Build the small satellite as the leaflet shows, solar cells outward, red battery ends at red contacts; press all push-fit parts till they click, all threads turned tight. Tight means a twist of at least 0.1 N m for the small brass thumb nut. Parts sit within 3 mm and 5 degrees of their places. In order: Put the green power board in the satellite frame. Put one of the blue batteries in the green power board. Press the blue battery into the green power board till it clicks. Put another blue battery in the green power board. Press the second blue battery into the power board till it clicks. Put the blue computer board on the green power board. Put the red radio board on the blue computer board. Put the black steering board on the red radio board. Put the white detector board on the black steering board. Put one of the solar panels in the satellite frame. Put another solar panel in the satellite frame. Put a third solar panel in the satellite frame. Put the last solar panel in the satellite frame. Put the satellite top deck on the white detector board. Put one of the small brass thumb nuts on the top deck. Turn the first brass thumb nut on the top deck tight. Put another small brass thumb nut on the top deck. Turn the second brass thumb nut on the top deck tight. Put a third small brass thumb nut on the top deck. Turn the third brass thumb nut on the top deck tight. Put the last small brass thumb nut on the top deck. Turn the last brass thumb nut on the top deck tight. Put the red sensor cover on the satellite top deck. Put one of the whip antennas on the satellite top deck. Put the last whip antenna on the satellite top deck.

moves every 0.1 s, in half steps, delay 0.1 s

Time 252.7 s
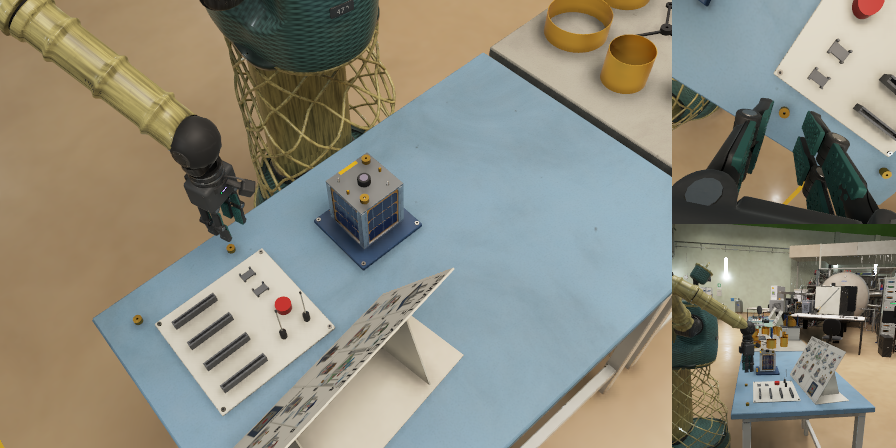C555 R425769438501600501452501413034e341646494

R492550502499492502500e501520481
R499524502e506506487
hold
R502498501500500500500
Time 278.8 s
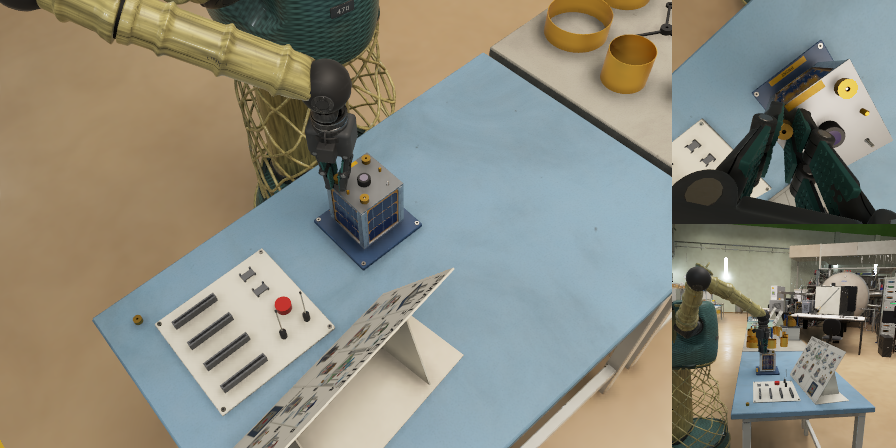C555 R482754452501600501591500458013e376642471

R502500501501612503500
R502500501501612503500e540446530
R502500501501614503500
R502500501501616503500e555438540
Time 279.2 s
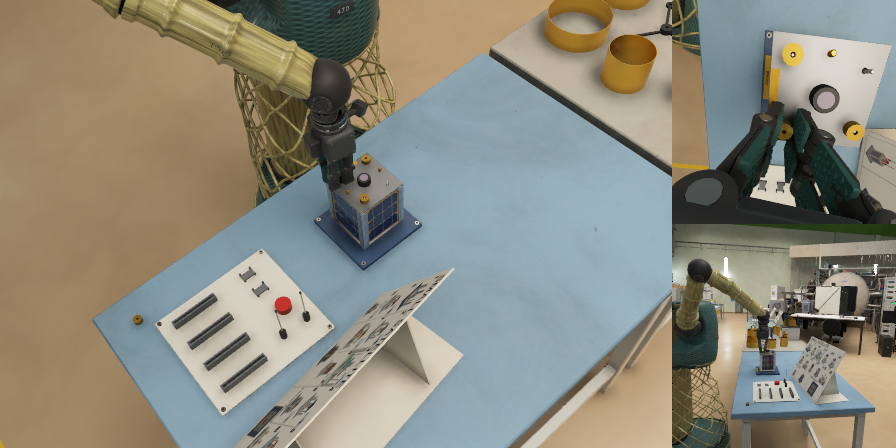C555 R482754452501600501529501404013e384631478

R502500501501618503500
R502500501501618503500e568438546
R502500501501618503500
R500500500501618503500
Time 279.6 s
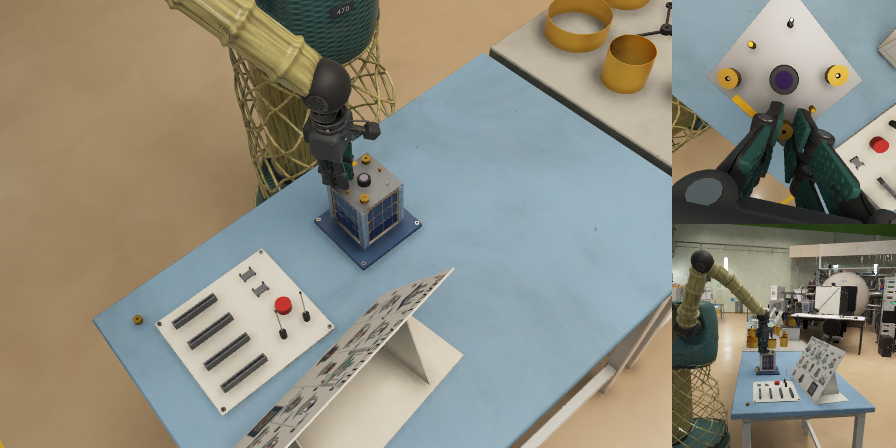C555 R481754452501600501454501411013e394621485

R500500500501618503500e588446553
R500500500501616503500
R500500500501616503500
R502500501501618503500e599464558
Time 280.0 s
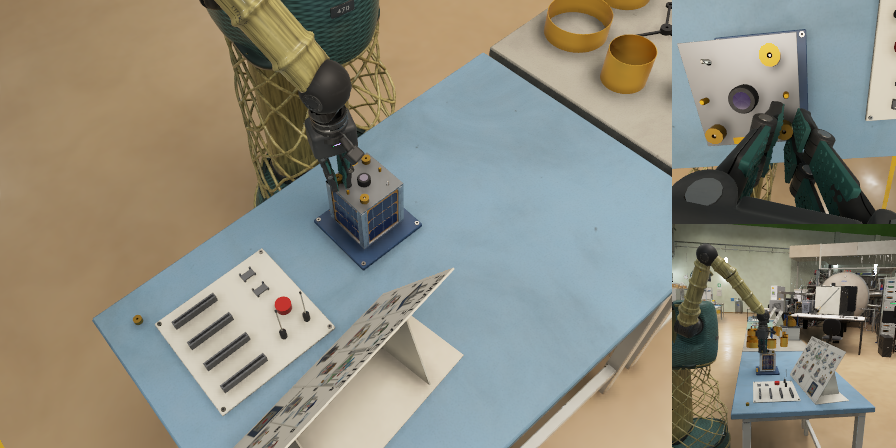C555 R481754452501600501401501490013e416607500

R502500501499618504500
R500500500499616504500e600478556
R500500500501616503500
R500500500501618503500
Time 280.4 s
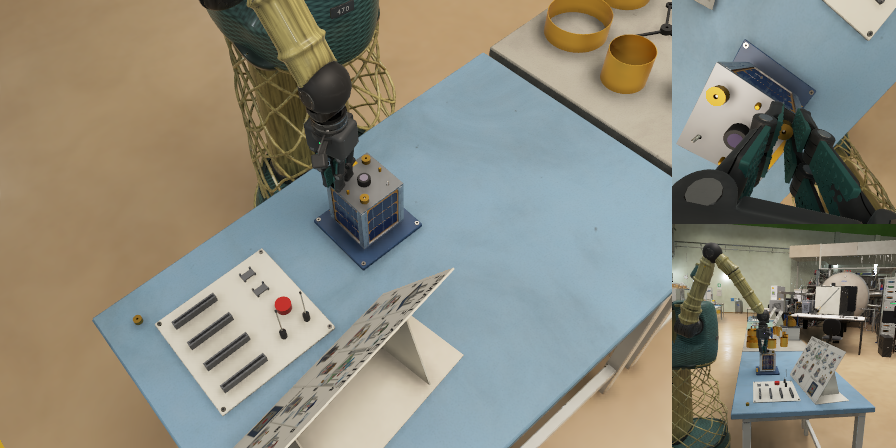C555 R481754452501600501429500571013e436602511

R500500500501618503500
R500500500501614503500e598500548
R500500500501576503500
R500500500501530503500
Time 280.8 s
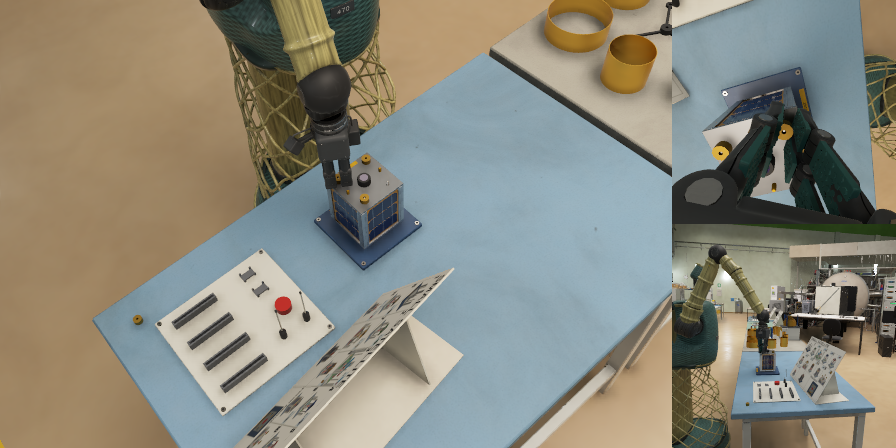C555 R481754452501600501498499600013e451601519

hold
hold
R500492500501500503510
R500484500501492503508
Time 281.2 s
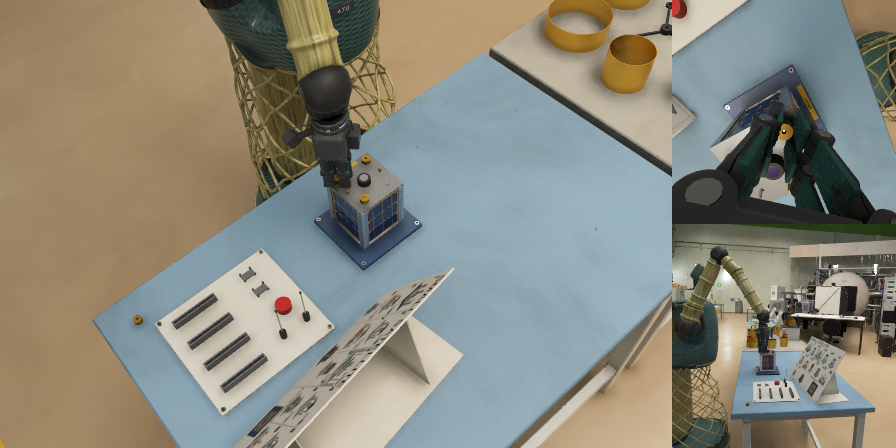C555 R481754452501600501512499599013e455601522

R500484500500452500500e454492490
R499492502501408498500e417494462
R498500499501388498500e406500450
R499502497500384500500
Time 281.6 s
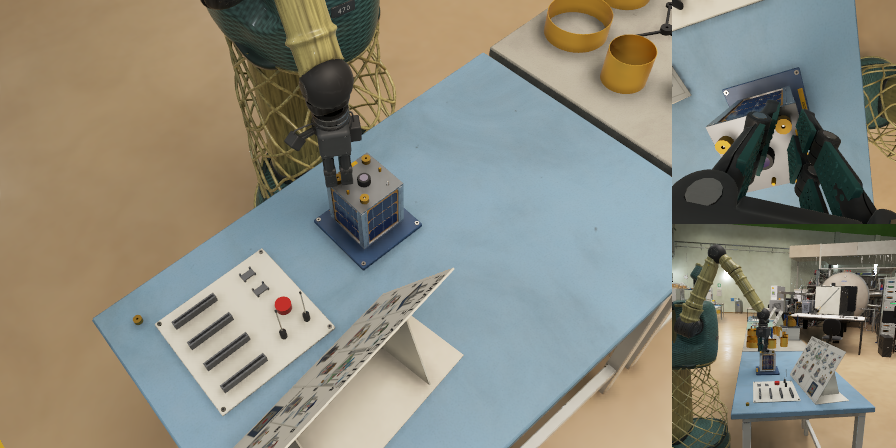C555 R481752452500600501467499594021e441600516

R503500502498384499500e407512449
R502498504499386497500
R499500502501386498500
R498502499500386500500e407532444
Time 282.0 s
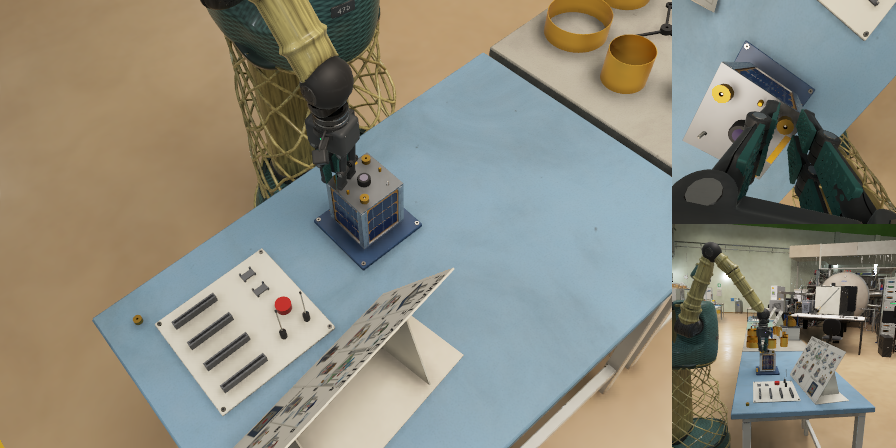C555 R482752452500600501406500535021e422604505

R503500499500386500500
R502498501500386500500
R499500502501386498500e410550444
R499502502501386498500
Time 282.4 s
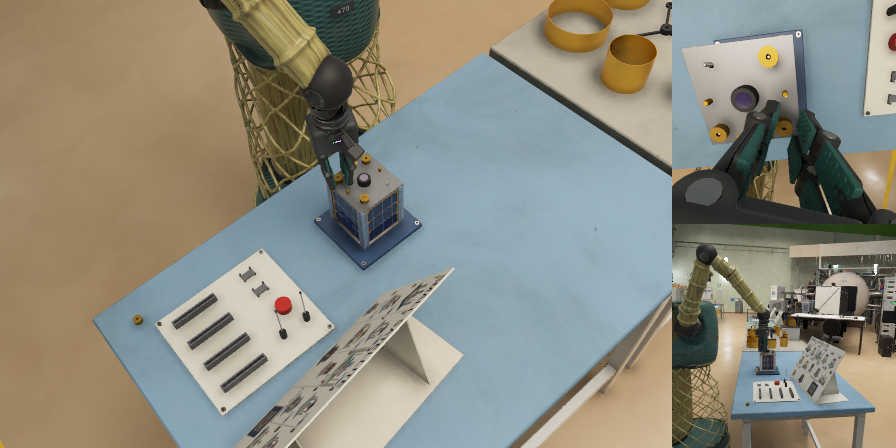C555 R482752452499600501412500452021e402613493

R500502500501384498500e419560445
R502498501498384499500e427562448
R502500501498386499500
R502500501500386500500e443562456
